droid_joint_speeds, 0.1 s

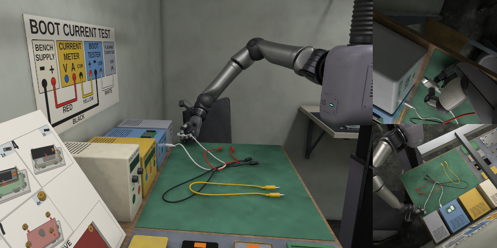R joints 121 57 11 87 20 -34 64, 533 -269 863, 60 80 -8, -7 -5 -100, 0, tips 14 29 90, 16 44 92, 6 38 53, -9 37 46. Torso joints 755. Base. Camera 585 780 1200, -7 -96 -26, -100 7 -1

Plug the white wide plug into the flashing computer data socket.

[-0.40, -0.35, 0.11, -0.73, -0.10, -0.90, 0.06, 0.99, 0.000, 0.000, 0.000, 0.000, 0.000, 0.000, 0.000, 0.000, 0.000, 0.000, 0.000, 0.000, 0.000, 0.000, 0.000, 0.00]
